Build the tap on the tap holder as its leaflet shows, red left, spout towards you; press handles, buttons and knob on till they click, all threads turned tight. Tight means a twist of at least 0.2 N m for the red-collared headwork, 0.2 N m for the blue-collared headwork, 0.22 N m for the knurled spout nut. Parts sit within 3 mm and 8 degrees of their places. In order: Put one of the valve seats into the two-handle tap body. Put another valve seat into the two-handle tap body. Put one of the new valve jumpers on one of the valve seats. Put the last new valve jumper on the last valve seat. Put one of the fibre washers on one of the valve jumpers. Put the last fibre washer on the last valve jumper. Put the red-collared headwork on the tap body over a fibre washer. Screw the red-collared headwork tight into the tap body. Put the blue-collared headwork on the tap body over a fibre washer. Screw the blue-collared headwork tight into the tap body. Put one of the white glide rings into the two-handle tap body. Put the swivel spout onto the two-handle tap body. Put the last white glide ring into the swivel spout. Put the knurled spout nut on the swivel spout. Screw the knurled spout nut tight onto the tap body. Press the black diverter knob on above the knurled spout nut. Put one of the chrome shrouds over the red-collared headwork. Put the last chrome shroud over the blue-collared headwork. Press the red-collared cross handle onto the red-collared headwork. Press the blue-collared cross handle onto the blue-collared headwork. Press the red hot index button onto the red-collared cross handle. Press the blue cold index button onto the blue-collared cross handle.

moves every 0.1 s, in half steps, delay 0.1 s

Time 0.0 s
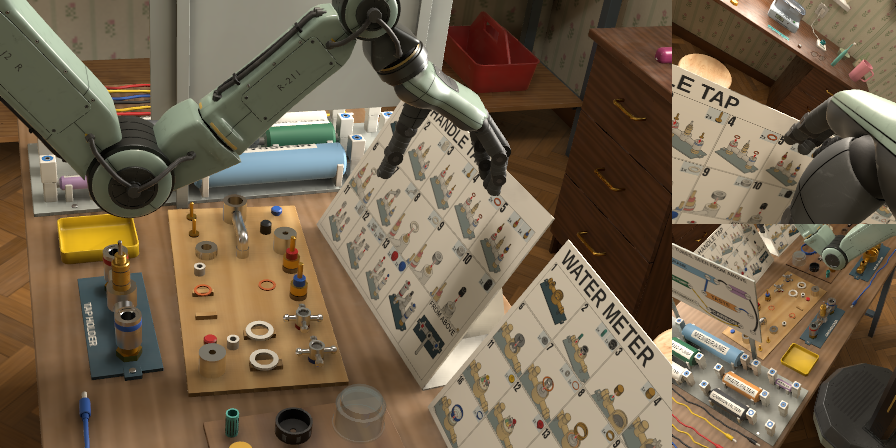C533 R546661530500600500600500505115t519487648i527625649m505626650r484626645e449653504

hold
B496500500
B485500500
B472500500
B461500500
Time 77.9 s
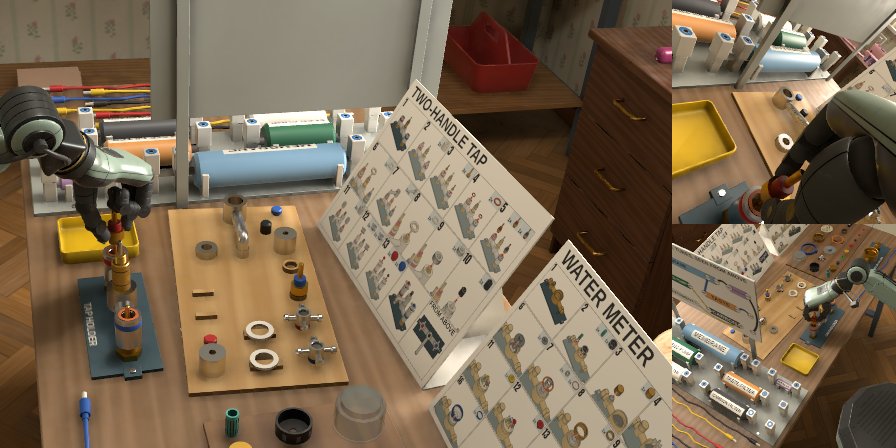C533 R436702544503600504566495575010t520536648i521575650m509554576r487551567e342671483

R500510500
R500510500
R500510500
R500510500
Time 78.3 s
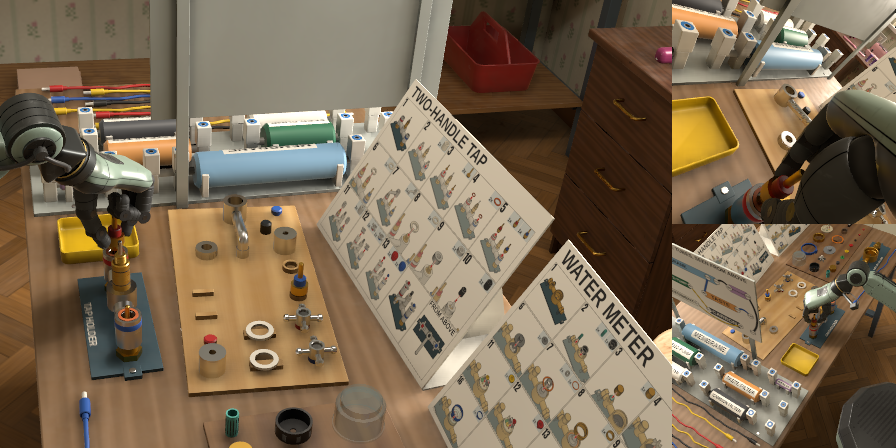C533 R436705544503600504566495575010t520536648i521575650m509554576r487551567e341671483

R500508500
R500506500
R500506500
R500506500
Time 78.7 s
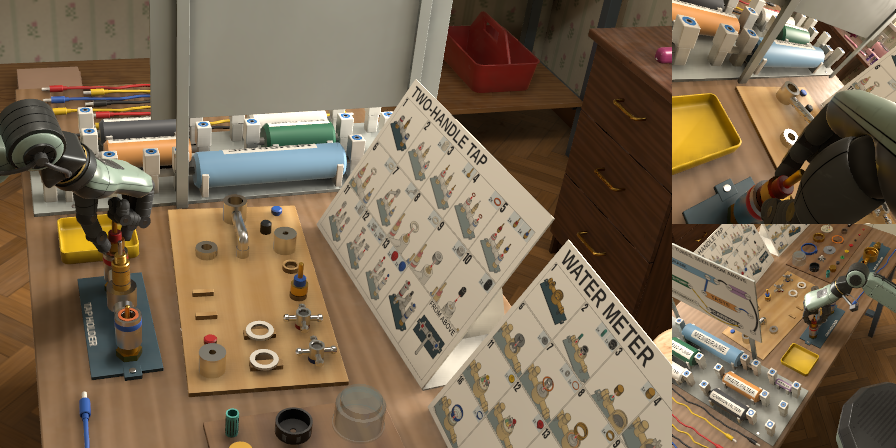C533 R436707544503600504566495575010t520535648i521575650m509554576r487551567e341671483

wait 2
Rt501512497i502488497m500500501r500500501
Rt500499500i500502500m500500502r500499502
Rt499495500i501505500m500500503r500499503
Rt494496500i505504500m500500504r500499503
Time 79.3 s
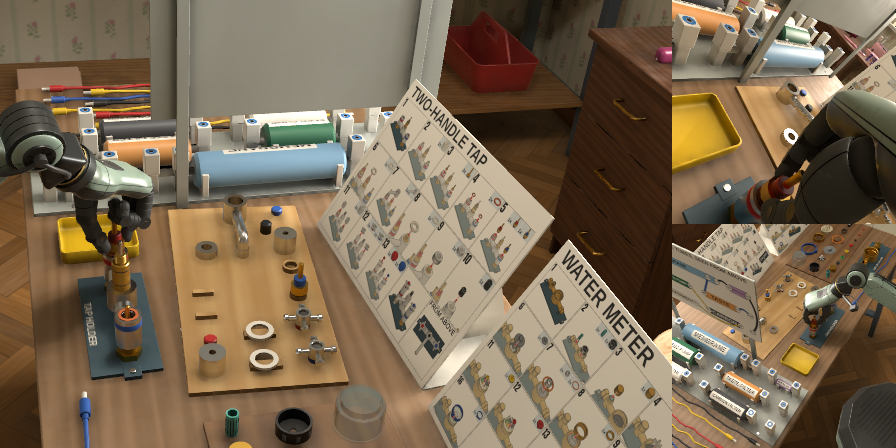C533 R436707544504600504566494575011t520535648i521575650m509554577r487551568e341671483

Rt488501500i512499500
Rt484506500i515494500m500500503r500500502
Rt486509500i512492500r500500502
Rt495510500i504491499m500500502
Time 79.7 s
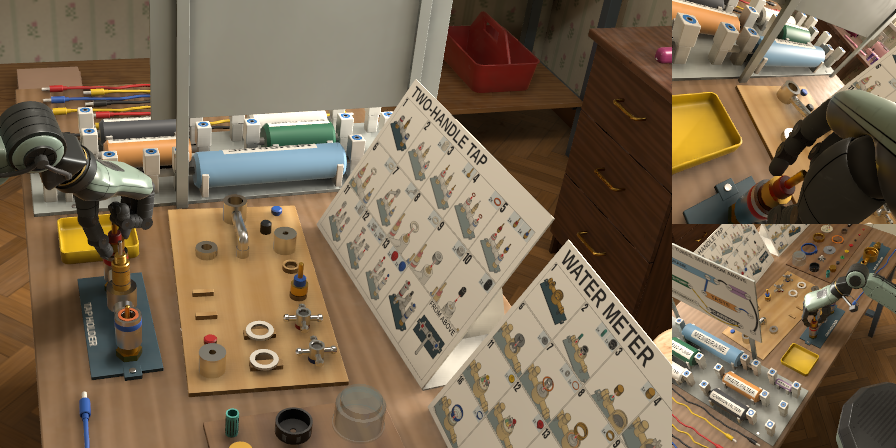C533 R436707544503600504566495575013t509534648i532576650m509554581r487550571e341671483

Rt506513499i496488497
Rt513515498i492484495r500500501
Rt515509499i494489497m500500501
hold
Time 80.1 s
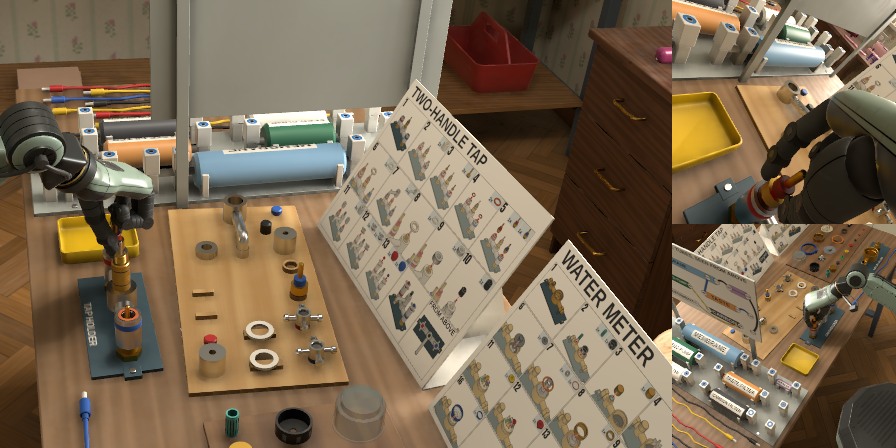C533 R436707544503600504566495575000t504543648i535567649m508554583r487550573e341671483

Ri494490496r500500501
Rt513510497i493489495m500500501
Rt514511496i493489494
Rt515513495i494488494
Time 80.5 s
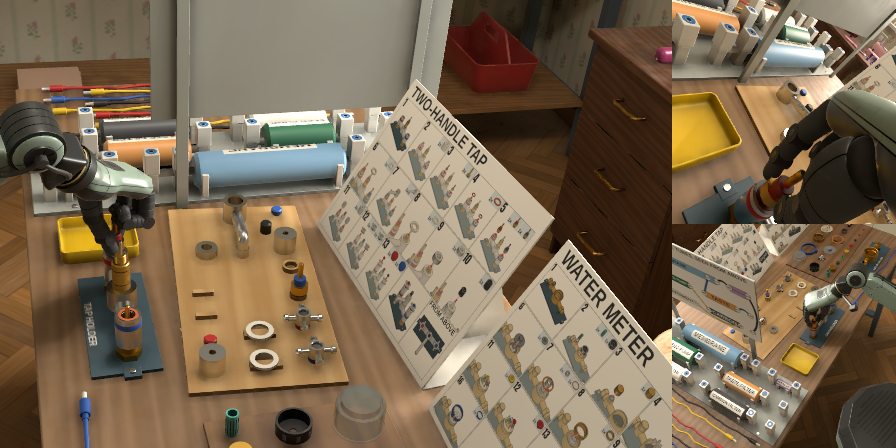C533 R436707544503600504566494575004t509539649i531570650m508554584r487550574e341671483

Rt514514495i494487494
Rt513515495i495486495
Rt512516495
Rt504500500i497501500
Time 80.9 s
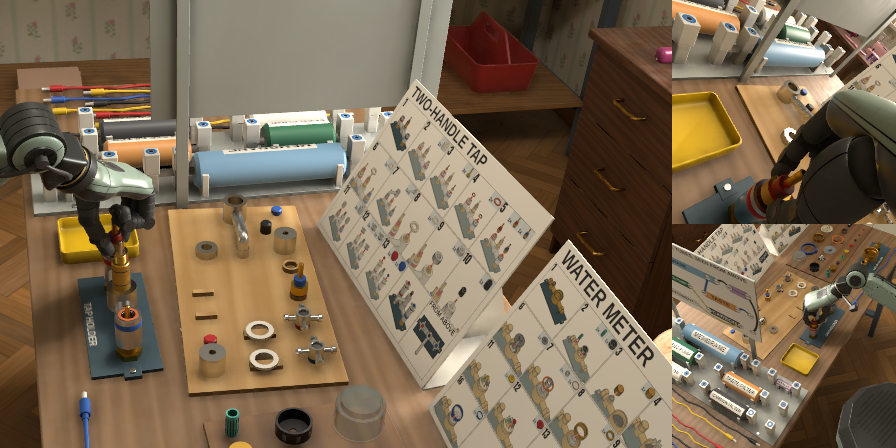C533 R436707544503600504566495575009t516536648i523574650m508554584r487550574e341671483

Rt503497500i499504500
Rt501496500i499505500
Rt498497500i503503500
Rt491500500i509500500
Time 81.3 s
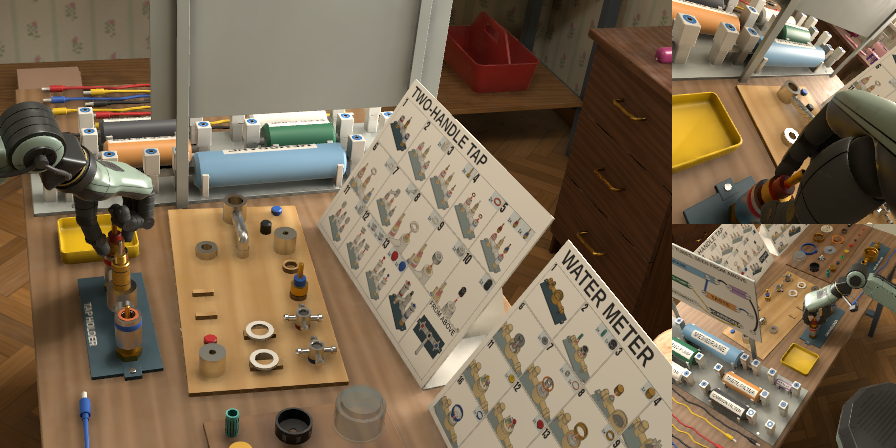C533 R436707544503600504566495575015t519532649i521578650m508554584r487550574e341671483

Rt485505500i514495500
Rt484508500i514492500
Rt492509499i508492499
Rt502512499i499489498
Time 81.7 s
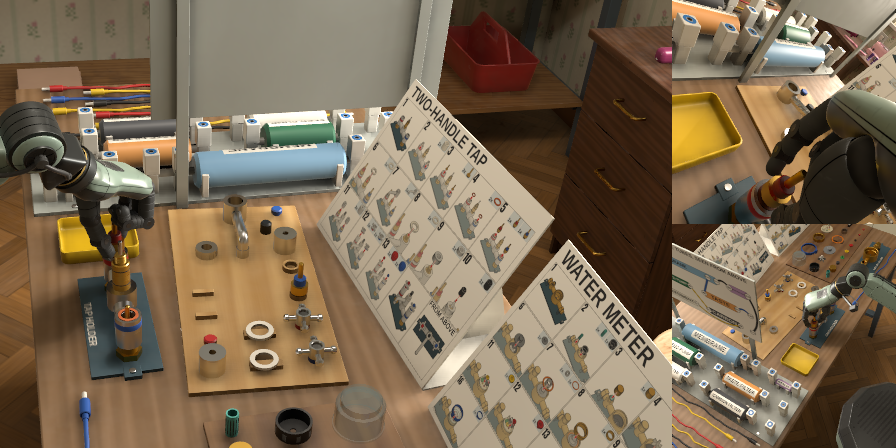C533 R436707544503600504566495575008t503537649i537573650m508554584r487550574e341671483

Rt510515498i493486496
Rt512515498i492485495
Rt513509499i494489496
Rt514509499
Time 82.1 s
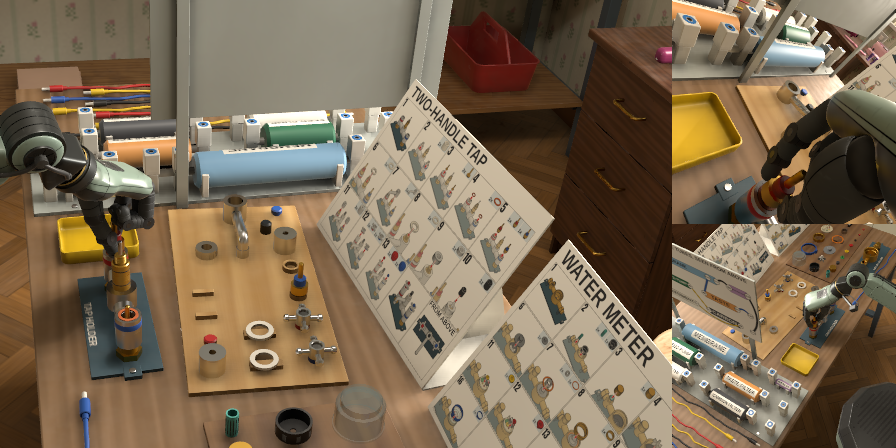C533 R436707544503600504566495575000t505543648i535567650m508554584r487550574e341671483

Rt515509498i494490496
Rt515510497i493489495
Rt515512496i493489494
Rt515513495i493488494
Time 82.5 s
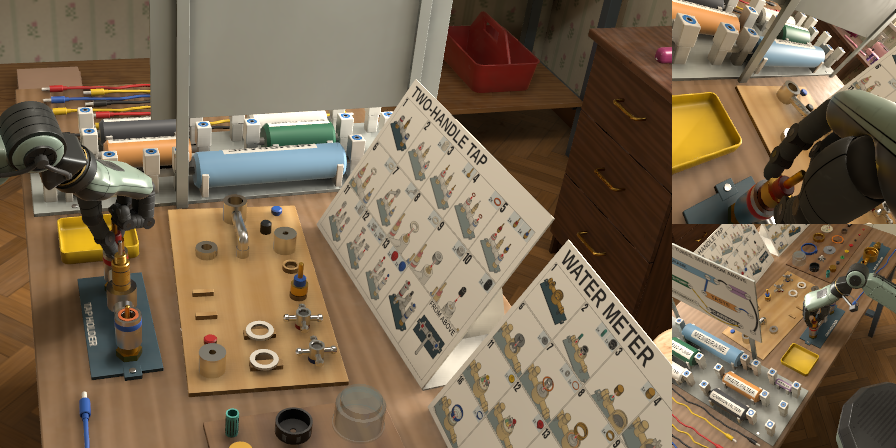C533 R436707544503600504566495575005t509539649i531571650m508554584r487550574e341671483

Rt515515495
Ri496485495
Rt511517495i499485495
Rt503498500i497502500
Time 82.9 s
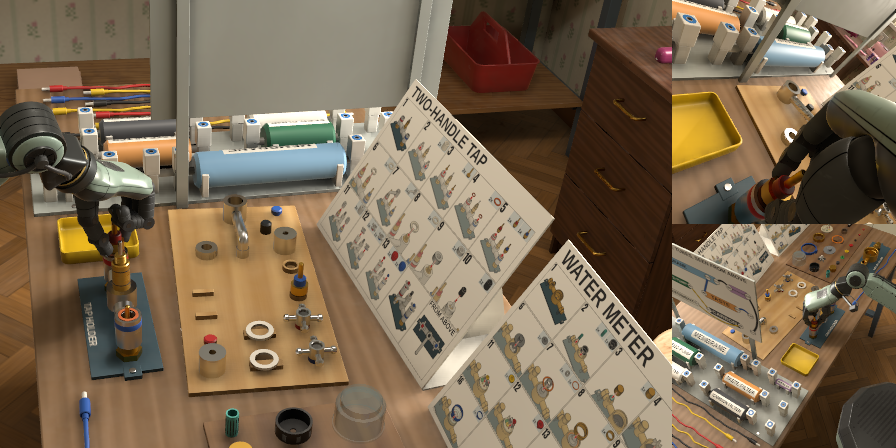C533 R436707544503600504566495575010t518535649i522574650m508554584r487550574e341671483

Rt501496500i499505500
Rt499496500i501504500
Rt493498500i506502500
Rt487503500i513497500
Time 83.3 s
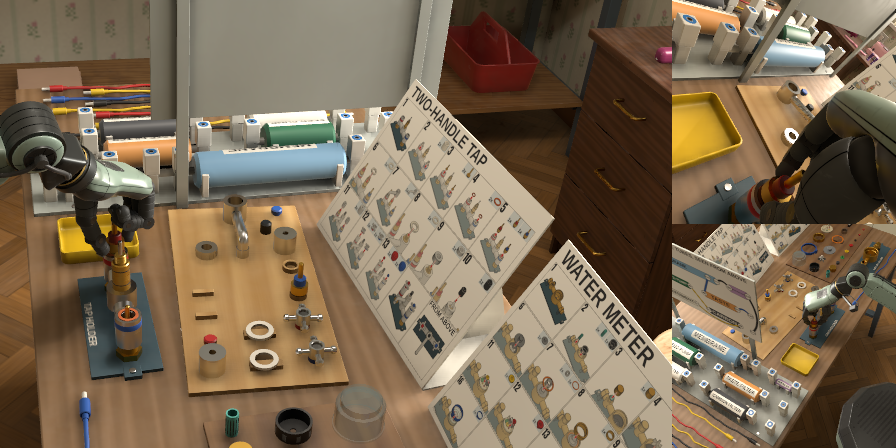C533 R436707544503600504566495575015t519532649i522578650m508554584r487550574e341671483

Rt484507500i515493500
Rt488509499i511491499
Rt498511499i503490498
Rt508514499i495487497
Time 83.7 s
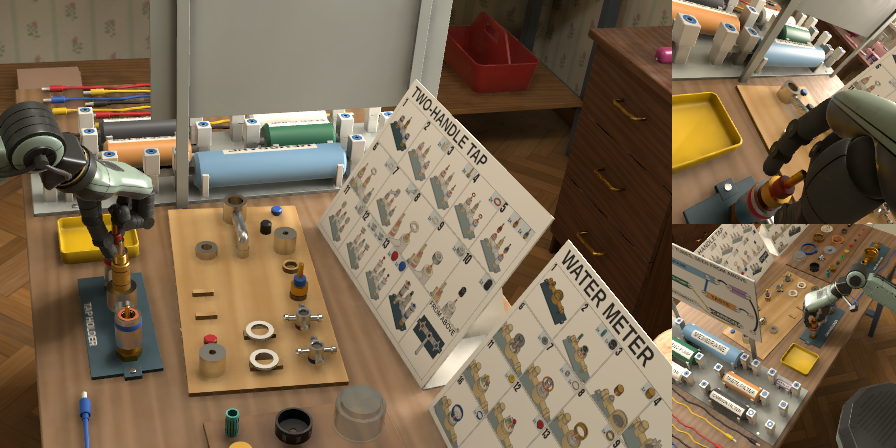C533 R436707544503600504566495575007t503537649i537573650m508554584r487550574e341671483

Rt513515498i492485495
Rt514510499i493489496
hold
Rt514509498i493489496
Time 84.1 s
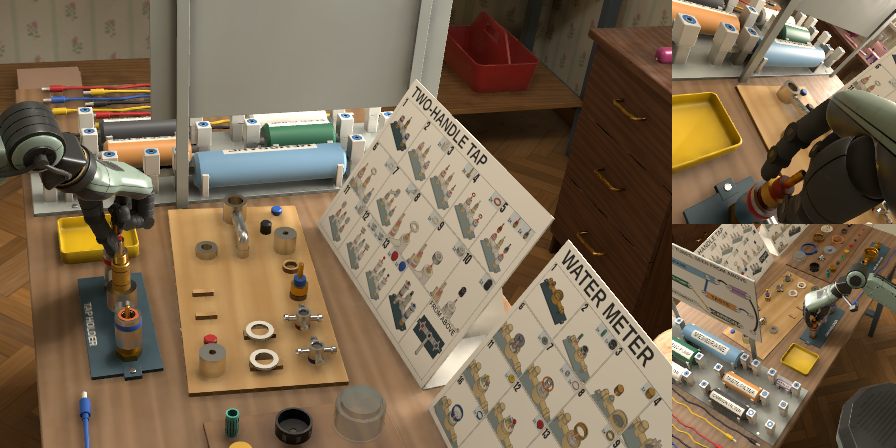C533 R436707544503600504566495575000t505542648i535568650m508554584r487550574e341671483

Rt514510497i493489495
R500502500t516511497i493489495
Rt516513496i494488494
Rt515515495i494487494
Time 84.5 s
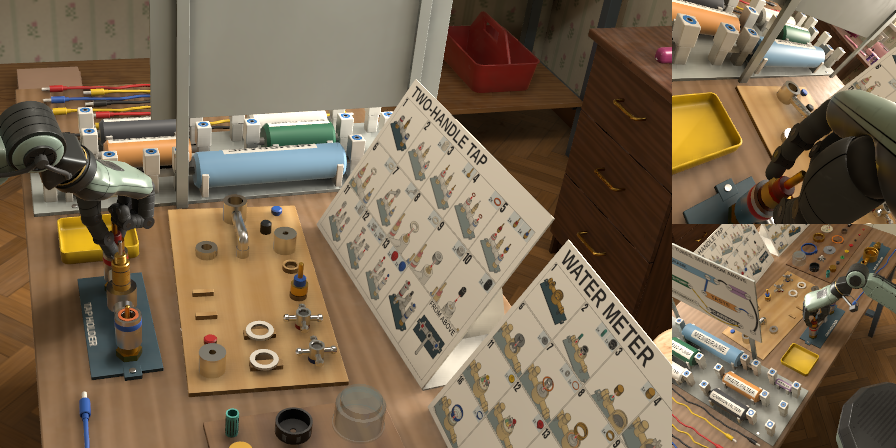C533 R436707544503600504566494575006t510538649i529572650m508554584r487550574e341671483

Rt514516495
Ri497485495
Rt505500500i498501500
Rt503497499i499504500
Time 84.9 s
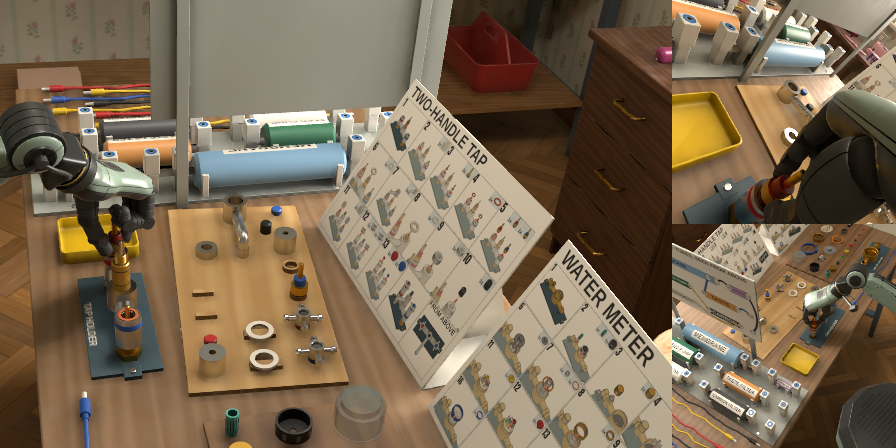C533 R436707544503600504566495575010t517535649i522574650m508554584r487550574e341671483

Rt501496499i500504500
Rt496498500i504502500
Rt489501500i510499500
Rt485506500i515495500
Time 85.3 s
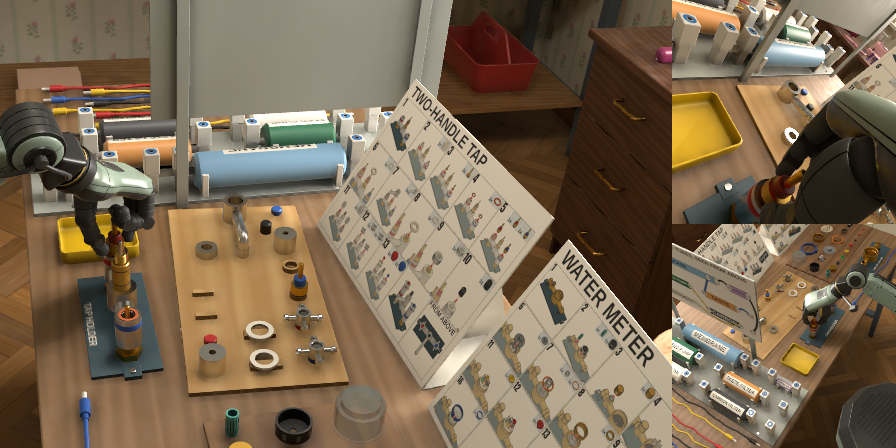C533 R436707544503600504566495575016t519531648i522578650m509554584r487550574e341671483

Rt486509500i514492500
Rt494510500i507491499
Rt504512499i498488497
Rt511515498i492485495
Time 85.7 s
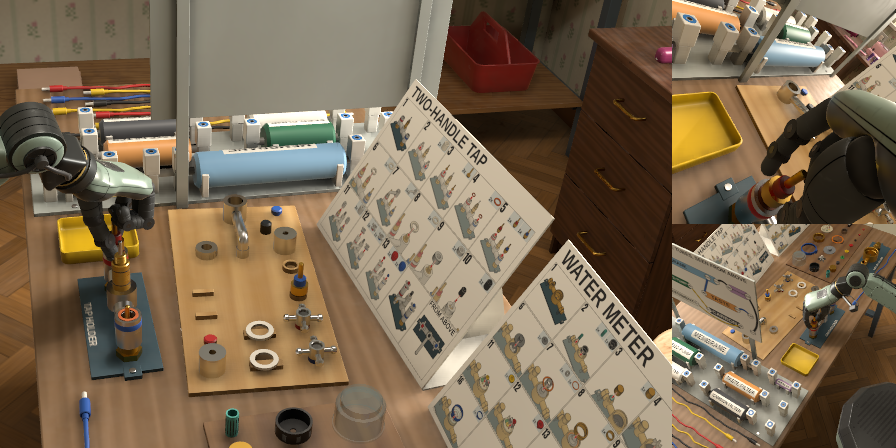C533 R436707544503600504566495575002t503540648i538570650m508554584r487550574e341671483

Rt515510499
hold
Rt514510498i493489496
Rt514511497
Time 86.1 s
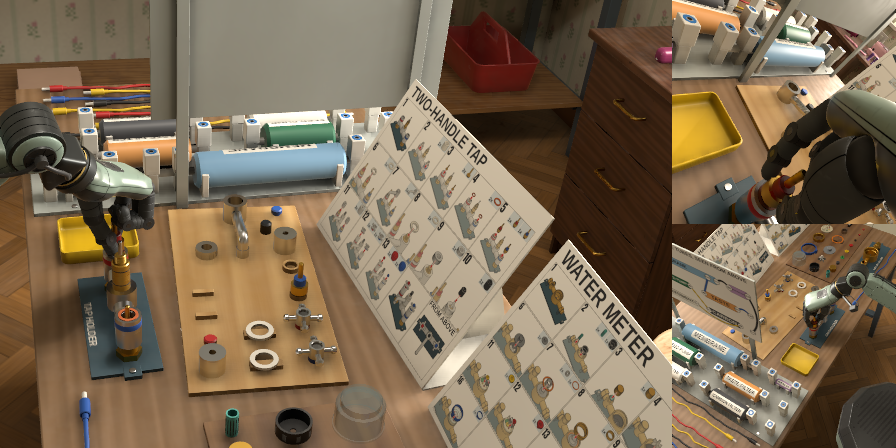C533 R436707544503600504566495575001t506541649i535568650m508554584r487550574e341671483

Rt514512497i492488495
Rt514513495i493488494
Rt514515495i494487494
Ri495486494
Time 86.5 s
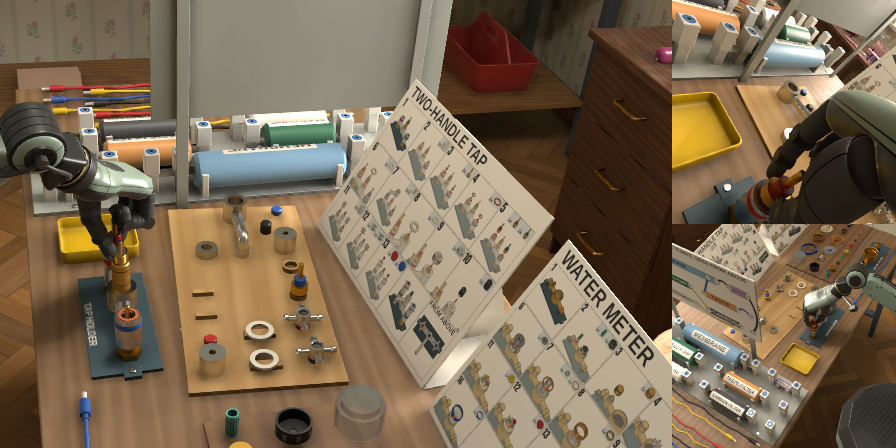C533 R436707544503600504566495575007t512537649i529572650m508554584r487550574e341671483

Rt510517495i497485495
Rt503500499i497501500
Rt501498499i499503500
Rt500495499i500505500
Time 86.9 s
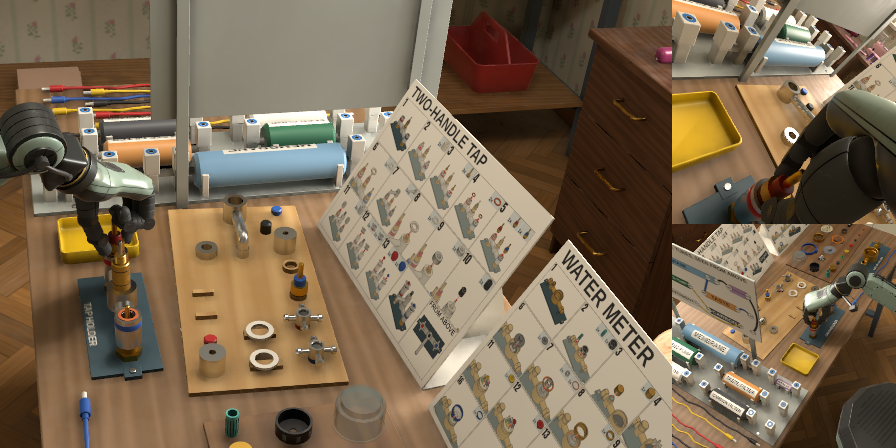C533 R436707544503600504566495575011t519534649i521575650m509554584r487550574e341671483

Rt498497500i502504500
Rt492499500i508501500
Rt486504500i513496500
Rt485508500i515492500
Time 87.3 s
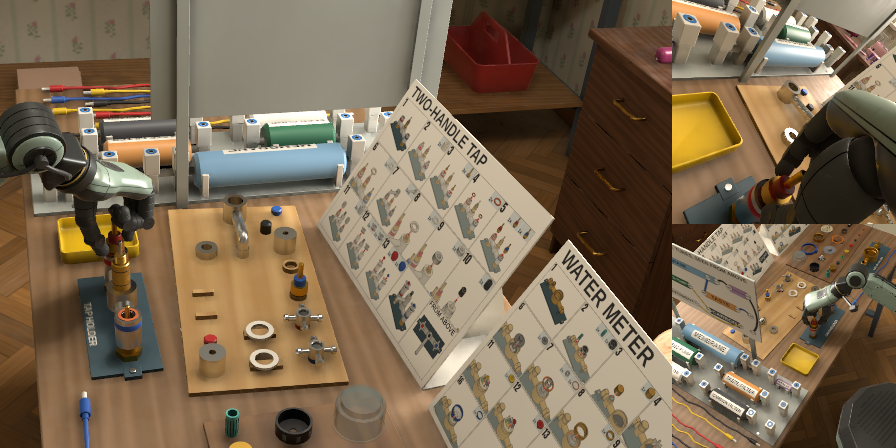C533 R436707544503600504566495575016t517531648i524579650m508554584r487550574e341671483

Rt490509500i509491500
Rt500511500i501490499
Rt509514499i494486496
Rt512515498i492485495
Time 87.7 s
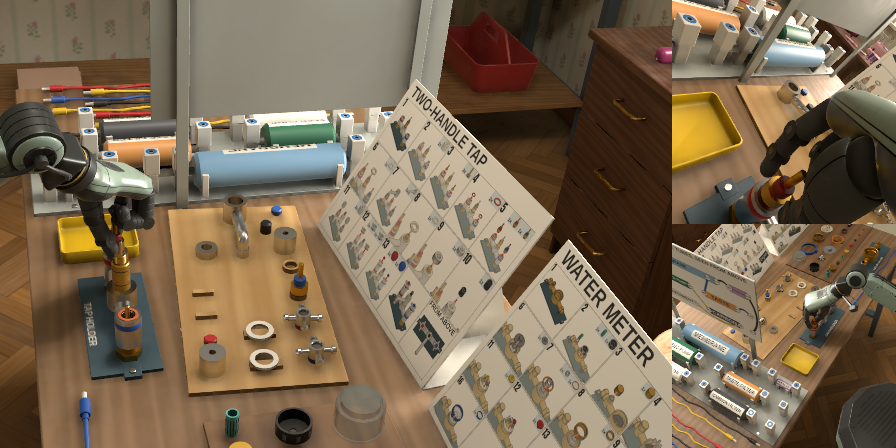C533 R436707544503600504566495575000t504542648i537568650m508554584r487550574e341671483

Rt513509499i494489496
Rt513509499i494490496
Rt514509498i494490495
Rt514510497i493489495
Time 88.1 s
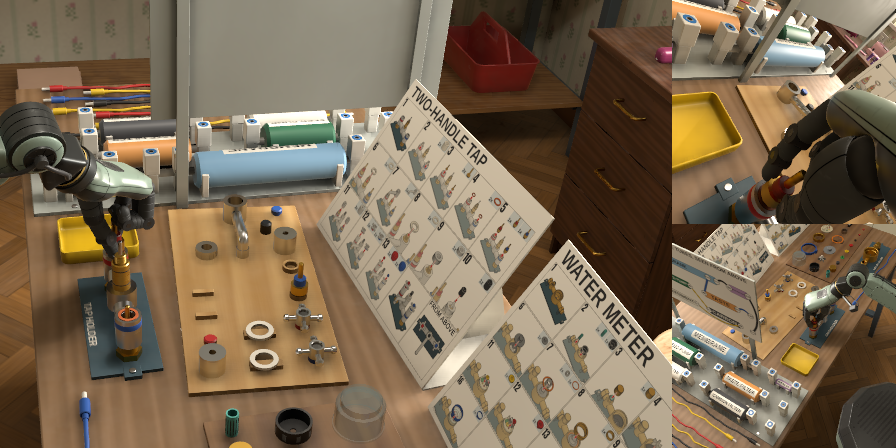C533 R436707544503600504566495575000t506541649i534568650m508554584r487550574e341671483

Rt514512496i493489494
Rt515513495i494488494
Ri495487494
Rt513516495
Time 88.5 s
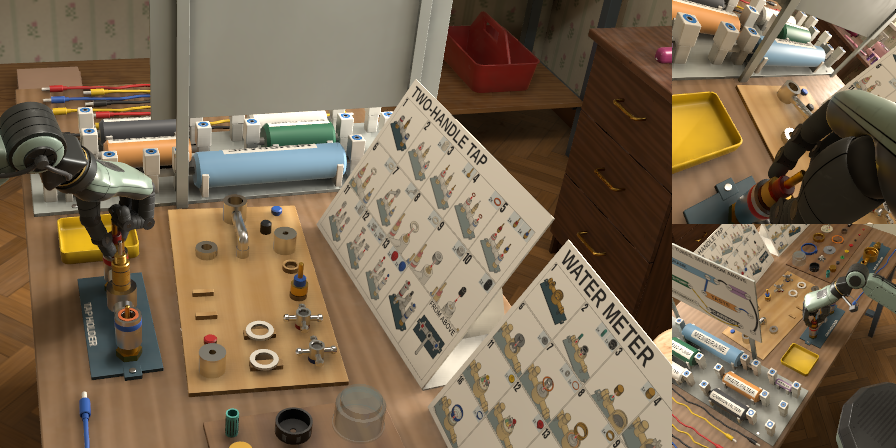C533 R436707544503600504566495575007t512537649i527573650m508554584r487550574e341671483

Ri498485495
Rt503499500i497502500
Rt502496499i498505500
R499500502t500496499i500505500
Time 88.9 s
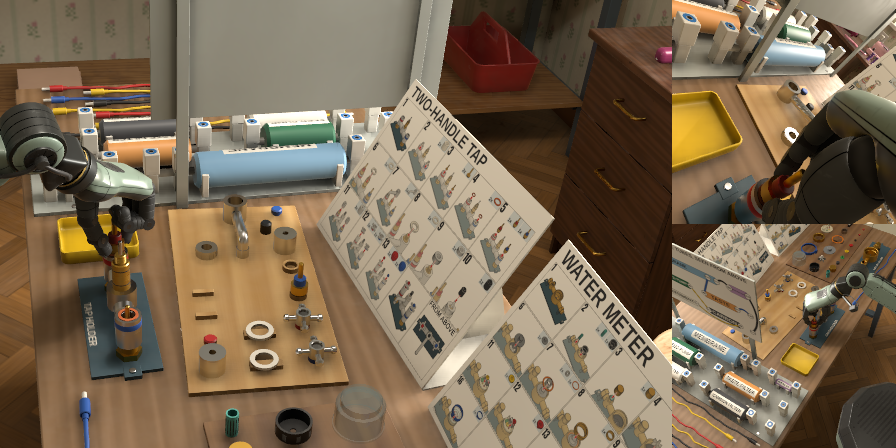C533 R436708544503600504566495575011t519534649i521575650m509554584r487550574e341671483

Rt495498500i505502500
Rt489502500i512498500
Rt484507500i515493500
Rt487509500i513492500
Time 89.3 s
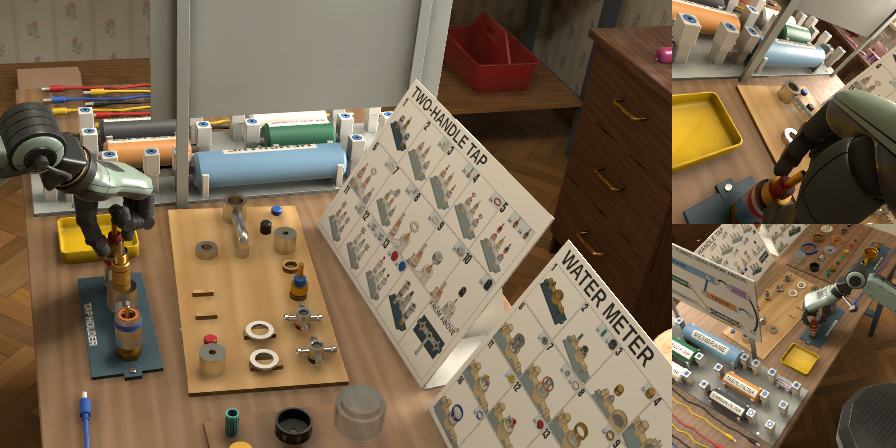C533 R436707544503600504566495575015t514532648i526578650m508554584r487550574e341671483

Rt495510500i504491499
Rt506513499i496488497
Rt512515498i492485495
Rt515510499i494489497
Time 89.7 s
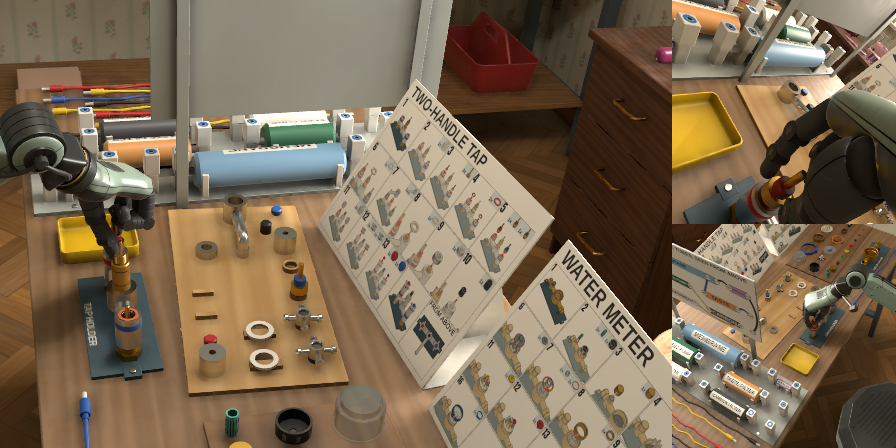C533 R436708544503600504566495575000t503542648i536568649m508554584r487550574e341671483

Ri494490497
Rt514509498i494490496
Rt514510497i493489495
Rt515512496
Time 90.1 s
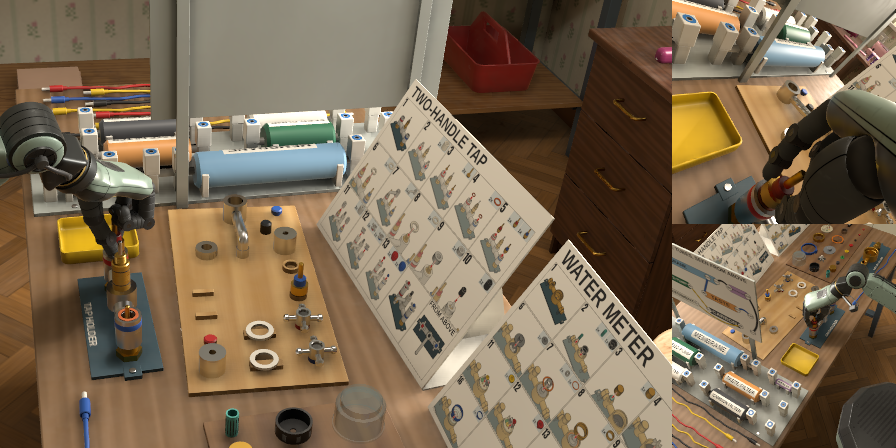C533 R436707544503600504566495575002t507540649i533569650m508554584r487550574e341671483

Rt515513496i494488495
Rt515515495i494487494
Rt515516495
Ri497486495
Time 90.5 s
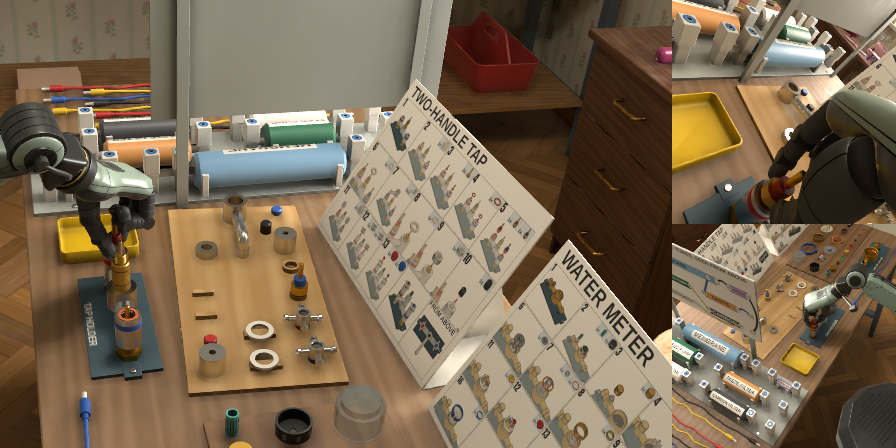C533 R436707544503600504566494575008t512536648i527572650m508554584r487550574e341671483

Rt505500500i497501500
Rt503498500i498504500
Rt502496499i499505499
Rt499498499i504503499
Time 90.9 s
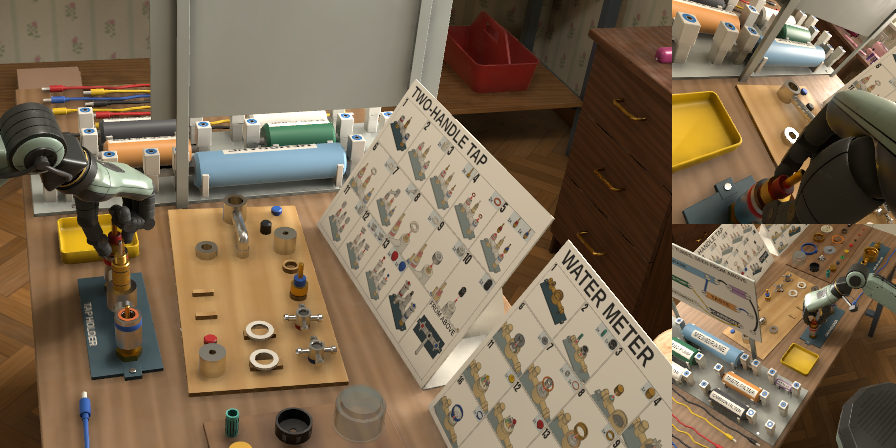C533 R436708544503600504566495575013t518533649i521576650m509554584r487550574e341671483

Rt491501500i509500500
Rt485505500i514495500
Rt485508500i514492500
Rt492509500i508491500
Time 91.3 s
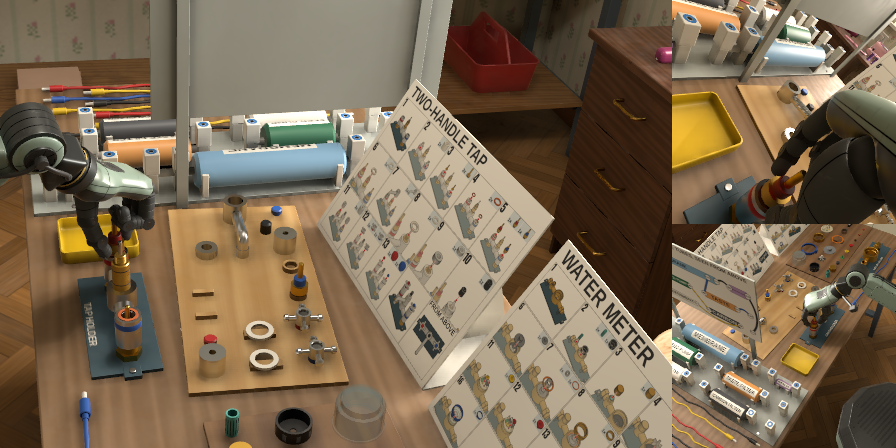C533 R436708544503600504566495575012t508534648i532576650m508554584r487550574e341671483

Rt502512499i499489498
Rt510515498i493486496
Rt513515498i492485495
Rt514510499i494489496
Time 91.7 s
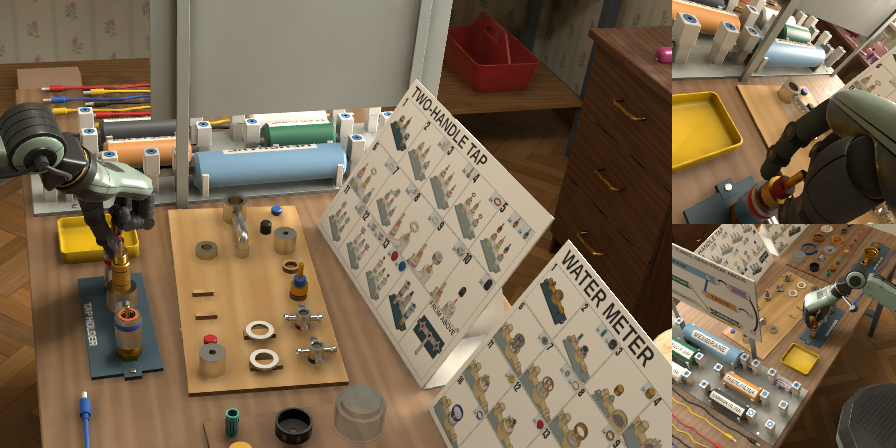C533 R436708544503600504566495575000t504542648i536568649m508554584r487550574e341671483

Rt514510499i494489496
Rt515510498i494489495
Rt515511497i493489495
Rt515512496
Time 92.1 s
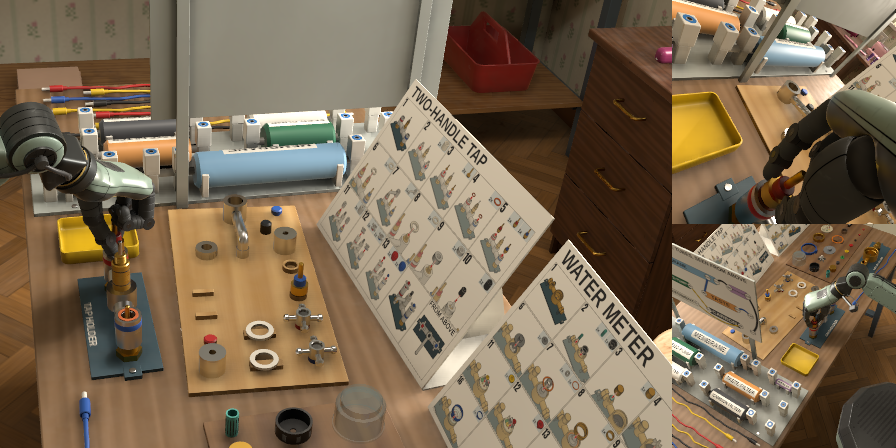C533 R436707544503600504566495575003t507539649i532570650m508554584r487550574e341671483

Rt515514495i493487494
Rt515515495
Ri496486495
Rt512518495
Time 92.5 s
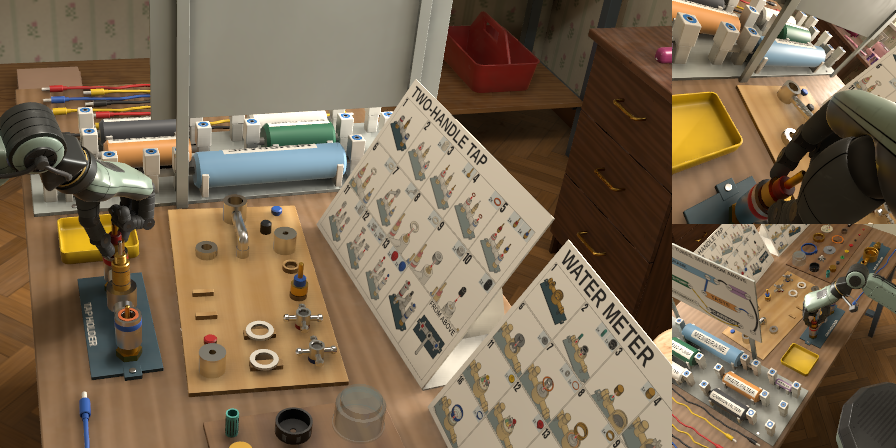C533 R436708544503600504566495575009t514535649i525573650m508554584r487550574e341671483

Rt503499500i497503500
Rt502496499i499505499
Rt499496499i501505499
Rt493499500i506502500
